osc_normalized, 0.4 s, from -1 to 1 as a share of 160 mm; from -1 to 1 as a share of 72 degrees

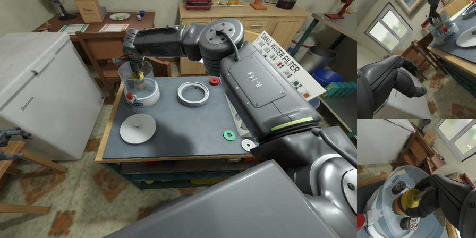R 701 -44 147, 0 0 -100, 100 5 0, 47, tips 13 8 104, 20 68 105, 6 67 106, -9 36 47, -18 35 43. L 457 351 159, 28 -12 -95, -87 39 -31, 40, tips 13 -13 104, 20 -66 105, 5 -65 105, -8 -34 56, -18 -32 50. Base. Head -22 54. Camera 122 -25 533, 55 -22 -81, -37 -93 0

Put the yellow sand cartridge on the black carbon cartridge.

[0.000, 0.003, -0.006, 0.000, 0.000, 0.000, -0.38, -0.008, -0.131, 0.010, 0.009, 0.081, 0.005, -0.001, 0.083, 0.009, 0.000, 0.000, 0.000, 0.000, 0.000, 0.000, 0.000, 0.000, 0.000, 0.000, 0.000, 0.000, 0.01, 0.000, 0.000, 0.000, 0.000, 0.000, 0.000, 0.000, 0.000, 0.000, 0.000, 0.000, 0.000, 0.000, 0.000, 0.000, 0.000, 0.000, 0.000, 0.000, 0.000]
